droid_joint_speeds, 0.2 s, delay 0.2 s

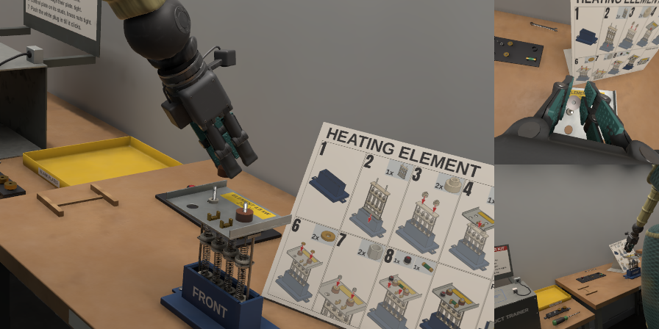R joints 157 6 -2 121 133 3 40, 747 -277 249, 56 -1 -83, -1 -100 1, 23. Torso joints 594. Camera 169 -1254 646, 49 80 -34, 86 -50 9

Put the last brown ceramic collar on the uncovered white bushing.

[0.02, -0.01, -0.05, 0.09, 0.01, -0.08, 0.04, 0.85, 0.000]
